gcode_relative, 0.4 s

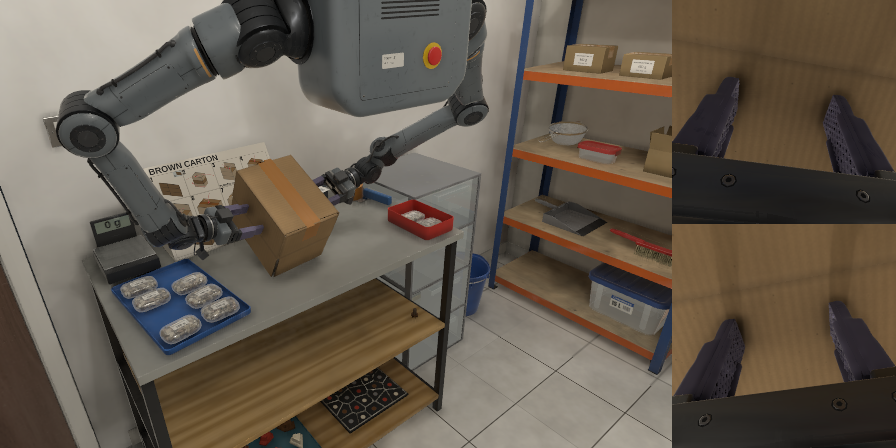R 345 -20 179, -2 98 -19, -87 -11 -47, 70. L 318 194 179, 22 -96 -19, 87 10 48, 70. Base. Camera -770 594 714, 76 -47 -44, -54 -84 -3

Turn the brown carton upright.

T1 G91 G1 X-1.2 Y0.0 Z-1.9 A8.9 B-37.7 C1.7 S69.6
T2 G91 G1 X2.2 Y-2.6 Z-2.3 A2.5 B-38.1 C-7.3 S69.9
